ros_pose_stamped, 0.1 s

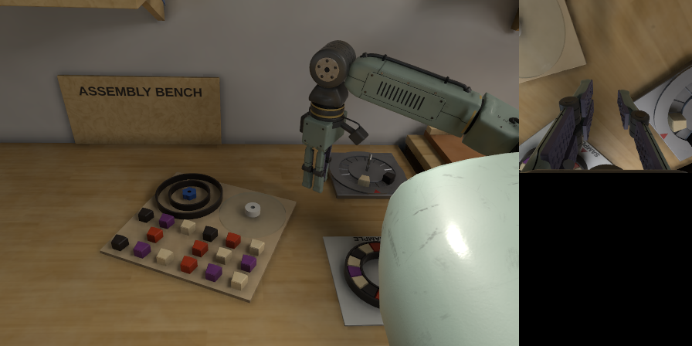R 711 95 71, 0 -1 -100, 78 -62 0, 29. Base. Camera 44 261 543, 82 -5 -57, -4 -100 3
pose: {position: {x: 0.7106, y: 0.0946, z: 0.0708}, orientation: {x: 0.901, y: 0.433, z: -0.003, w: 0.003}}
gripper: {position: 0.0294}
base: {forward: 0.0000, left: 0.0000, turn_left: 0.000}

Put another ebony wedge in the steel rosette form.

pose: {position: {x: 0.6939, y: 0.1406, z: 0.0708}, orientation: {x: 0.794, y: 0.608, z: -0.002, w: 0.003}}
